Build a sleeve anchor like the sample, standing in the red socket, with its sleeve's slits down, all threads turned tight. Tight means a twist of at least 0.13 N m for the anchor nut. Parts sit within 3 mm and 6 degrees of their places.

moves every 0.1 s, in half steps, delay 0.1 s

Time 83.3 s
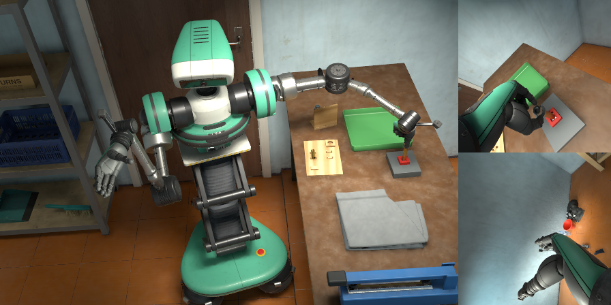C542 R397751513547483414423540450096t515488623i521606624m504606625r487607622l472604602e414833573 L647857644502600499481500402014t515473624i515433626m506456574r490460566l479461559e580799678

L497498499498488501500t500497500i501506500
L500498500500492500500t500497500i501506500
Lt500497501i501506500
L500500500500504500500t500498500i500504499
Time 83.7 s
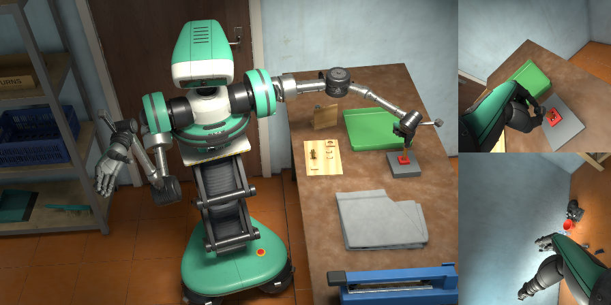C542 R397751513547483414423540450096t515488623i521606624m504606625r487607622l472604602e414833573 L647857644502600499489500401008t515471624i516439626m506456574r490460566l479461559e581802676

L498502501500512500500t501493498i501507497m500500498r500500498l500500499
L500500500500540500500t501488496i501511496m500500497r500500497l500500497
L503500501500578500500i502510496l501500497
L499498503503602501500t501488496i502512496m500500497r500500497
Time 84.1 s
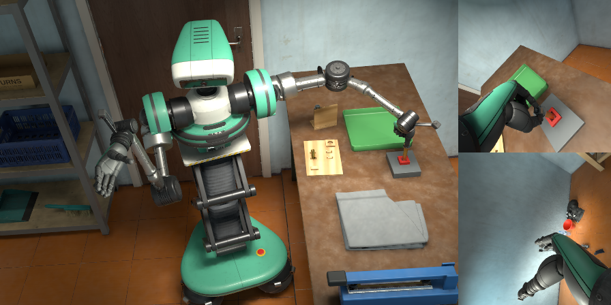C542 R397751513547483414423540450096t515488623i521606624m504606625r487607622l472604602e414833573 L647857643502600499469500405007t516470624i516440625m506456572r490460564l478461557e580796679

L495498504501606502500m500500497r500500497l501499498
L497498503501606502500t500489497m500500497l501499498
L499496503501608502500m500500497r500500497l500500498
L500496500501610502500m500500497l500500498
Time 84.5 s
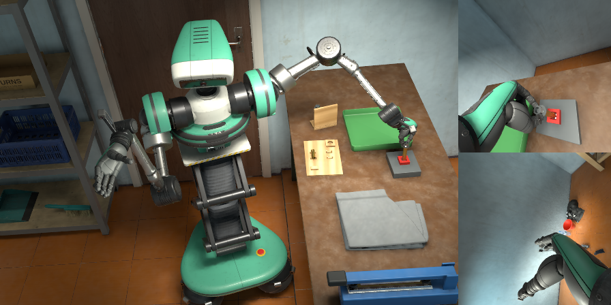C542 R397751513547482414423540450096t515488623i521606624m504606625r487607622l472604602e414833573 L646857644502600500412501452007t516470624i516440625m506456569r490460561l479460555e573773688

L499498498499610503500t500488497m500500497r500499497l500500498
L497500497498608501500
L500498494488594502500m500500497r500499498l500499498
L503498490479576507500
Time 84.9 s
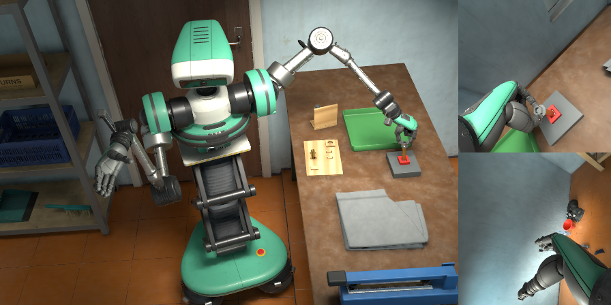C542 R397751513547482414423540450096t515488623i521606624m504606625r487607622l472604602e414833573 L646857644501600500404501527007t516470624i516441625m506456566r490459558l479460553e566766696

L502498489482578510500m500500497r500499498
L499500492495602504500
L497504499506628492500
L503506501508644480500
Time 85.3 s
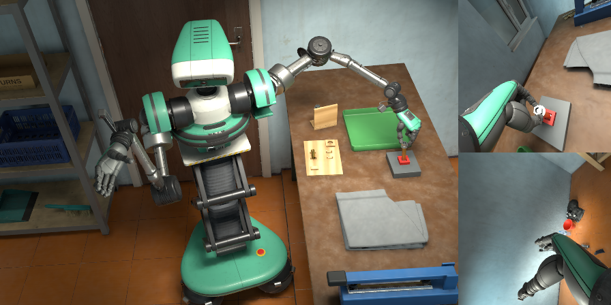C542 R397751514547482414423540450096t515488623i521606624m504606625r487607622l472604602e414833573 L646857644494600495436500577007t516470624i516441625m506455563r490458556l478459551e566785708

L504504499505638483500t499488497r499499499l500499500
L504504499502610493500
L502502499501562497500
L501502502
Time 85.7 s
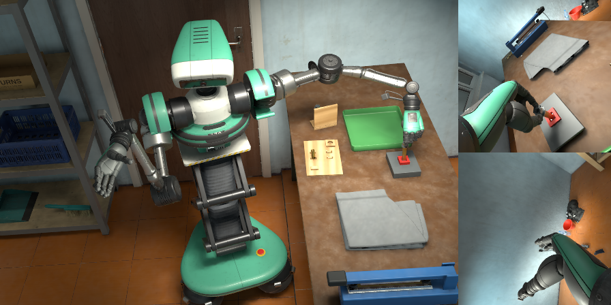C542 R397751513547483414423540450096t515488623i521606624m504606625r487607622l472604602e414833573 L646858643501600499516501599007t515470624i516441625m506455563r489457556l478458551e575799696

L499502504502504499500
hold
L500500500500500500500
hold
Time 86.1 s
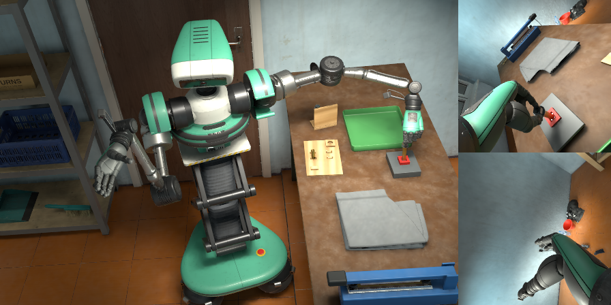C542 R397751513547482414423540450096t515488623i521606624m504606625r487607622l472604602e414833573 L646858644502600499520501598007t515470624i516441625m506455563r489457556l478458551e576799692

hold
hold
hold
Lt501491498i501508498
L500500500500498500500t500497499i500503499
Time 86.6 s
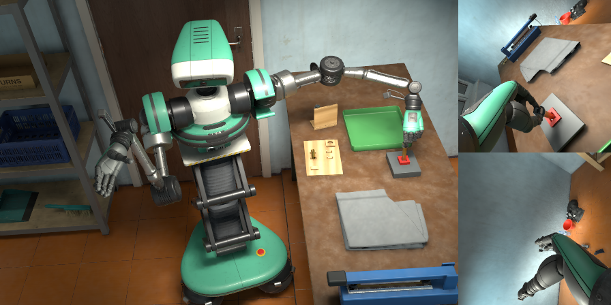C542 R397751513547482414423540450096t515488623i521606624m504606625r487607622l472604602e414833573 L646858643502600498520501598007t515470624i516441625m506455563r489457556l478458551e576799693

L500500500500492500500t500501500i500499500
L500500500500480500500t500502500
L501502502500446500500t500502500i500498500
L501502502498410501500t500502500i500498500
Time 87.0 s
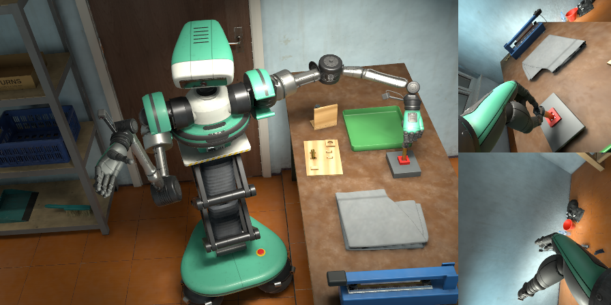C542 R397751513547483414423540450096t515488623i521606624m504606625r487607622l472604602e414833573 L646858643502600499510501600009t514472624i516439626m506455563r489457556l478458551e575799695

L499498503497398499500t500505500i499493500m500500502r500501501l500501501
L496496501497400499500i500493500m500503504r501503503l500500503
L498498501497412499500t501502500m500501507r500502506l500501504
L500500500497424499500i500498500m500500504r500501504l501502506
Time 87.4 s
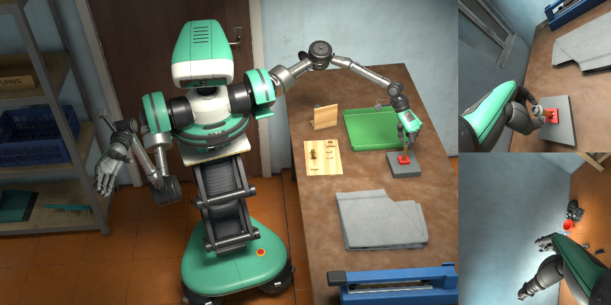C542 R397751514547482414423540450096t515488623i521606624m504606625r487607622l472604602e414833573 L646858644502600499444502583016t514476624i515432626m506457565r490460558l478459553e567790708

L500500500498432501500m500499506r500500503
L500498500498436501500m500500505r500500502l501501502
L498498501498438501500m500500505r500500502l500500502
L498500501498438501500r500500502
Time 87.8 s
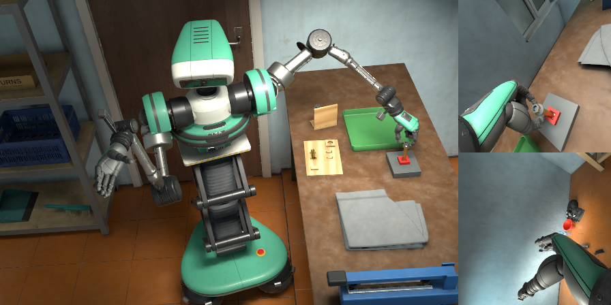C542 R397751513547483414423540450096t515488623i521606624m504606625r487607622l472604602e414833573 L647857644502600499412502548017t515476624i515431626m507457572r490460562l478461557e565773704

L500502500498428501500r500500502e510482467
L503500501498412501500r500500502l501500501
L504496501497420499500r500500502
L503498501499454498500
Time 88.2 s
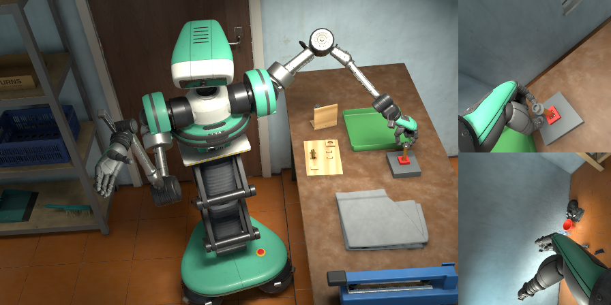C542 R397751513547483414423540450096t515488623i521606624m504606625r487607622l472604602e414833573 L646857643502600498400501496017t515476624i515431626m507457574r490460565l478460559e567767696

hold
hold
hold
L500498500500454500500
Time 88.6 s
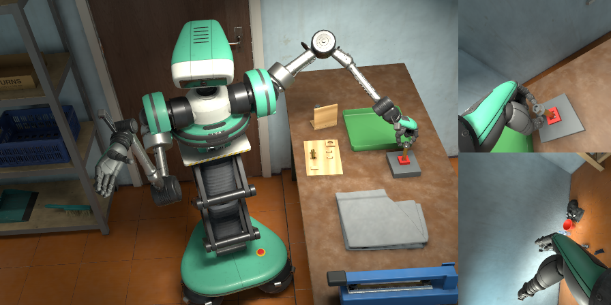C542 R397751513547483414423540450096t515488623i521606624m504606625r487607622l472604602e414833573 L646857643502600498401502484017t515476624i515431626m507457574r490460566l479460559e568769694

L500498500498410501500
L501500497498388501500
L501500497498386501500
L501500497498386501500
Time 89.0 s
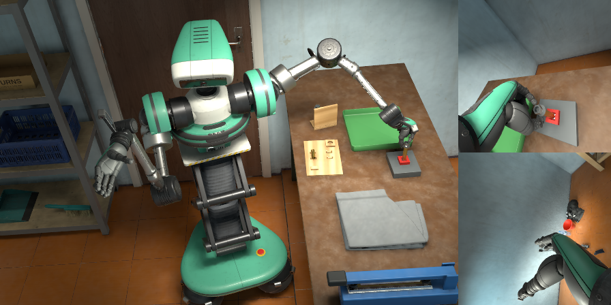C542 R397751513547483414423540450096t515488623i521606624m504606625r487607622l472604602e414833573 L647857643503600498427500431017t515475624i515431626m507457574r490460566l479460559e573775688

L500498500498394501500
L497502503501430502500
L495504504
hold
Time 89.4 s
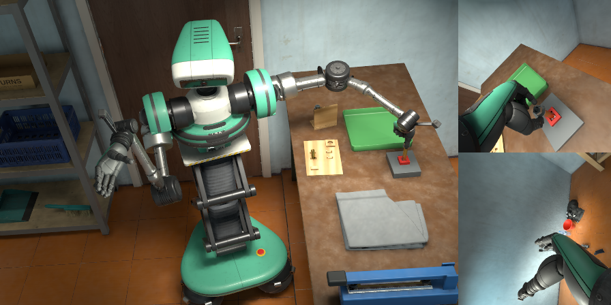C542 R398751513547483414423540450096t515488623i521606624m504606625r487607622l472604602e414833573 L647857643502600498480499402017t515475624i515431626m507457574r490460566l479460559e580796679

L498498501500500500500
hold
L500500500t500497500i500504500
L501500502500502500500t500495500i500506500
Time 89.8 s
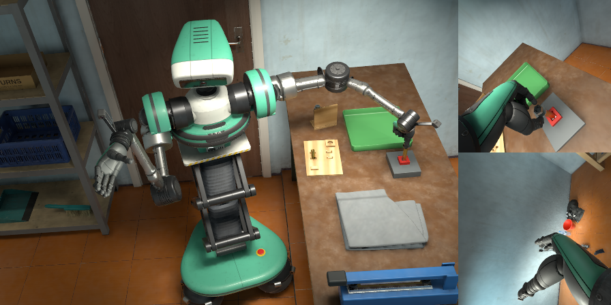C542 R397751513547482414423540450096t515488623i521606624m504606625r487607622l472604602e414833573 L646857643502600498480499402017t515475624i515431626m507457574r490460566l479460559e580797678

Lt500495500i500506500
L501498502500504500500t500495500i500506500
L501500502t500496500i501506500
Lt500496500i501506500
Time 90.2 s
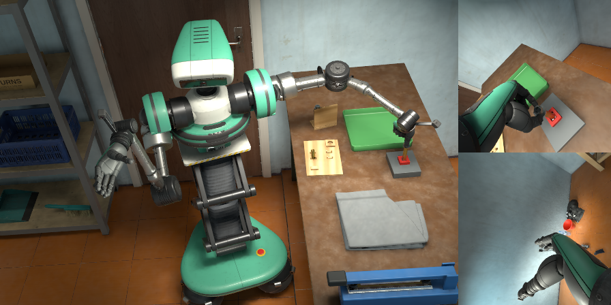C542 R397751513547482414423540450096t515488623i521606624m504606625r487607622l472604602e414833573 L647857644502600498478499402008t515470625i515438626m507457574r490460566l479460559e580796679

L500500500500504500500t500498499i500504499
L500500500500510500500t501493498i501507497m500500498r500500499l500500499
L501500502500522500500t501488496i502511495m500500497r500500497l500500497
L501500502500554500500i502511496
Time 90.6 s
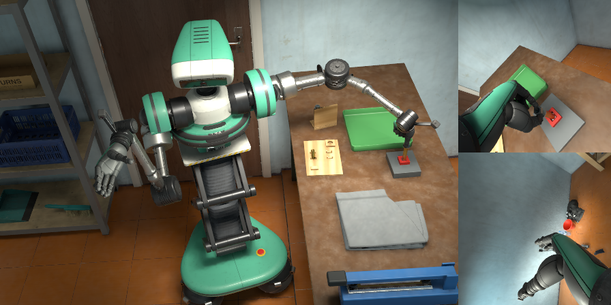C542 R397751513547483414423540450096t515488623i521606624m504606625r487607622l472604602e414833573 L647857644502600498473499404007t516470624i516440626m507457573r490460565l479460559e580795679

L500498500502588499500t500488497m500500497r500500497
L497498503502606499500m500500497r500500497l501499498
L497500503503608501500m500500497l501499498
L499498503501608502500i502512497m500500497r500500497l501499498
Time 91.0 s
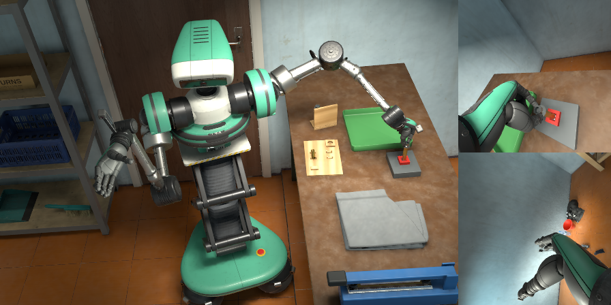C542 R397751513547482414423540450096t515488623i521606624m504606625r487607622l472604602e414833573 L647857644502600499422501437006t516469624i516439625m507456570r490460561l479460556e575777686

L500498500500610500500m500500497r500499497l500500498
L497500499500612500500
L497502499500610500500m500500497r500499498l500500498
L501500496490592501500
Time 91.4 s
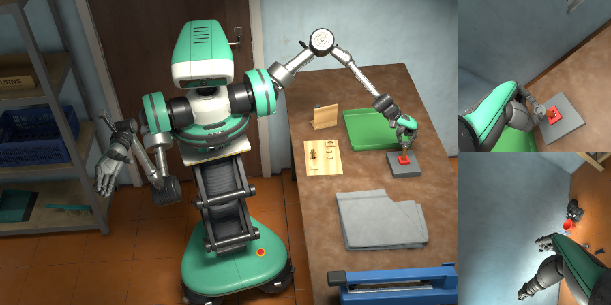C542 R397751513547482414423540450096t515488623i521606624m504606625r487607622l472604602e414833573 L646857644501600499401501510006t516469624i516440626m507456566r490459558l479460553e567767695

L504498492481576507500
L503500490486578509500i501512496m500499498r500499499l500499498
L497504492498602501500
L497506499510628486500
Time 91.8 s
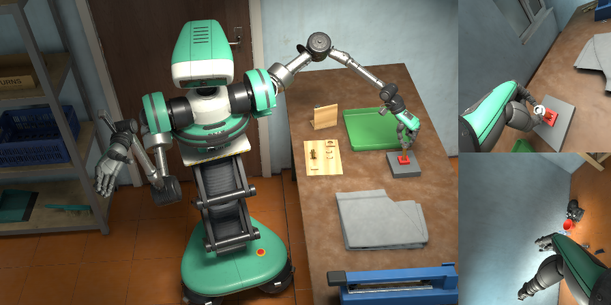C542 R397751513548482414423540450096t515488623i521606624m504606625r487607622l472604602e414833573 L646857644495600492422501563006t515469624i516440626m507456564r490459557l478459552e565779707

L500506500509634482500i502511496r499499499
L504504499505624490500
L504504501503608497500
L503502501502568499500
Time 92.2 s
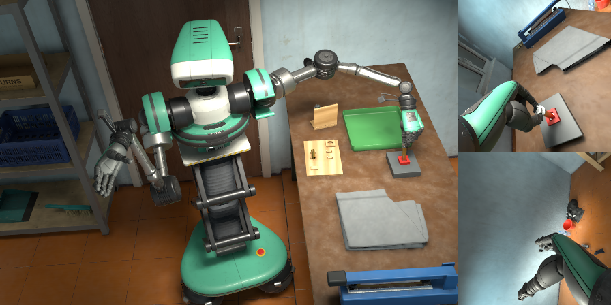C542 R397751513547482414423540450096t515488623i521606624m504606625r487607622l472604602e414833573 L647858644502600498498502600006t515469624i516440625m507455563r490458556l478458551e572797702

L501500502502528499500
L499502503502506499500
L499502503
L499502503
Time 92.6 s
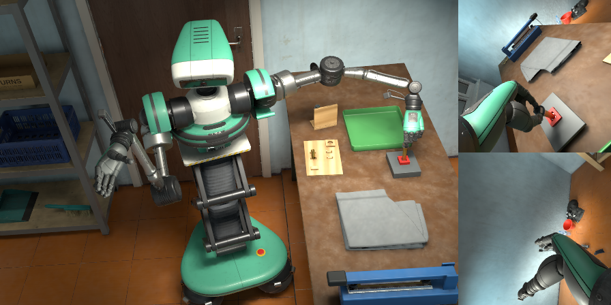C542 R397751513547482414423540450096t515488623i521606624m504606625r487607622l472604602e414833573 L647858644502600498520502598006t515469624i516440625m507455563r490458556l478458551e576799693

hold
hold
Lt501491498i501508498
L501502502500498500500t500497499i500503499
L501502502500492500500t500501500i500499500
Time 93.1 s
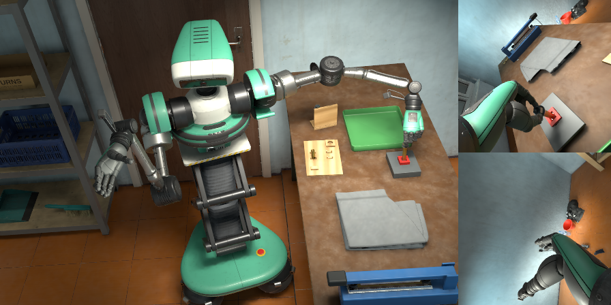C542 R397751513547482414423540450096t515488623i521606624m504606625r487607622l472604602e414833573 L647858644502600498519501598007t515469624i516440626m507455563r490458556l478458551e576799693

L500502500500480500500t500502500i500499500
L501502502501446502500t500502500i500498500
L499502503501412502500t500502500i500498500
L497498503498398501500t500505500i500494500m500500502r500501501l500501501
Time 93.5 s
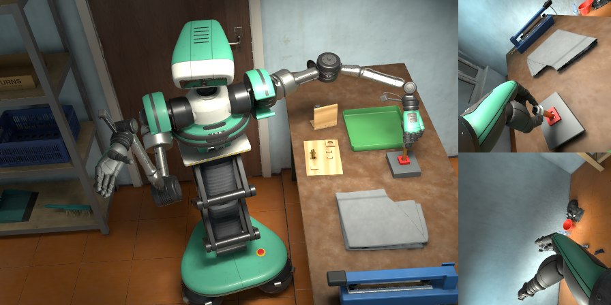C542 R398751513547483414423540450096t515488623i521606624m504606625r487607622l472604602e414833573 L647858644501600499493501600010t515471624i515437626m507455563r490458556l478458551e574798698

L496496501497400499500i499493500m500501505r501503503
L500496500497412499500t500503500i499494500m500501504r500502506l500501504
L501498497497424499500i500498500m500501507r500501505
L502500499497432499500m500502504l501501506
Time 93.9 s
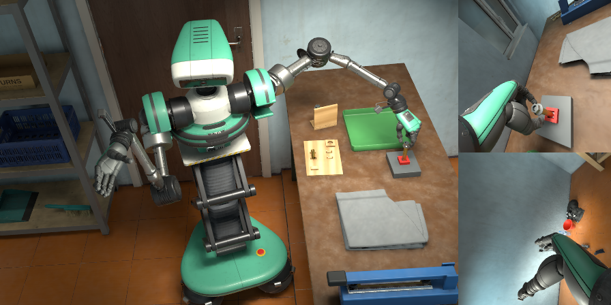C542 R397751513547482414423540450096t515488623i521606624m504606625r487607622l472604602e414833573 L647858644502600499433502574017t515476624i515430626m507456567r490460560l478460553e566787709

L500500500498436501500m500502504r500500502l501500503e499410449
L499498503498436501500m499500502r500500502l500500503
L498500501498438501500m499499503r500500502l500500502e505444447
L497502499498428501500m500499502r500500502e510488473
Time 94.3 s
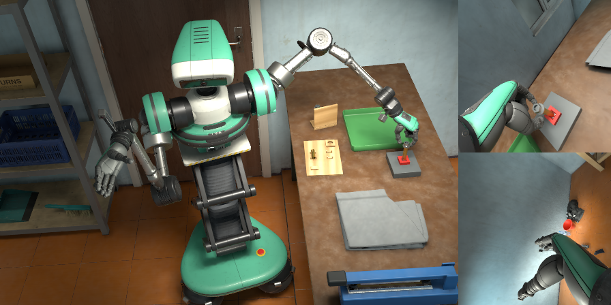C542 R397751513547483414423540450096t515488623i521606624m504606625r487607622l472604602e414833573 L647858644502600499407502538017t515476624i515430626m506458572r490460563l478460558e565769700

L502500499498410501500r500500502
L504498501499394498500m500499501
L503496501500388500500l501501501
L503498501500386500500
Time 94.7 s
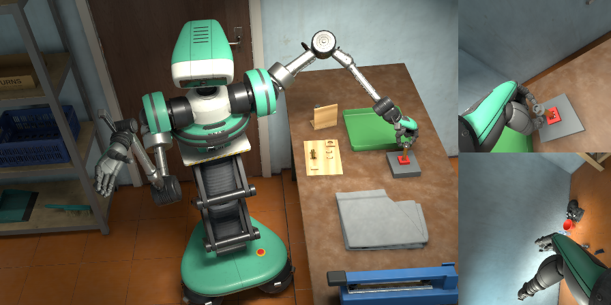C542 R397751513547482414423540450096t515488623i521606624m504606625r487607622l472604602e414833573 L647858644502600498403502474017t515476624i515430626m506457574r490460565l478460559e568769694

L503498501498386501500
L500500500498386501500
L499498498498386501500
L496502501499410503500
